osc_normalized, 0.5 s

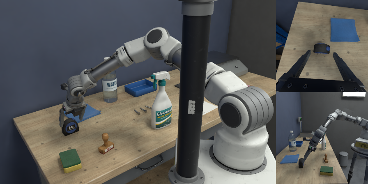R 329 630 73, 36 37 -86, 72 -70 0, 80. Camera -586 169 654, 90 15 -42, 16 -99 -3

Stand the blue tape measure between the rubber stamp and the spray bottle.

[0.096, 0.101, -0.243, 0.000, 0.000, 0.000, -0.99]
